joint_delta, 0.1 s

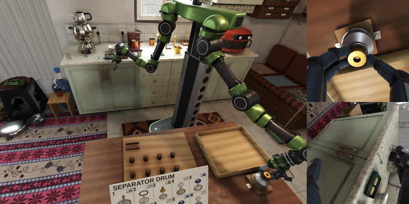R joints 49 11 106 0 -105 0, 445 -647 152, 50 -60 -62, 40 -47 79, 126, tips 0 -75 146, 12 74 147, -12 74 147. L joints 93 54 32 31 -113 53, 101 841 109, 0 0 -100, 77 -64 0, 26, tips 0 22 145, 12 -21 146, -12 -21 147. Torso joints 597. Base. Camera 862 849 902, -43 -64 -64, -86 51 6

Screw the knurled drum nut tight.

Ri500500500m500500500 L508459579548528623503t500503500i500497500m500498500 B500500500
